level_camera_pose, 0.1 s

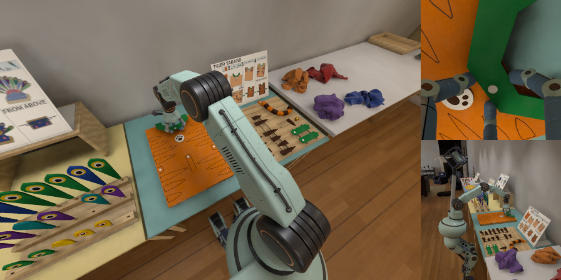R -205 641 526, -1 100 0, 54 0 84, 45, tips 0 -29 146, 30 17 147, -25 13 146. Base. Head -28 55. Camera 692, 0 82 57, 100 0 0
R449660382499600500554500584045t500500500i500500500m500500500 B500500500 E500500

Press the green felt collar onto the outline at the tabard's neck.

R449663382499600500554500584031t500504499i491495498m506498499
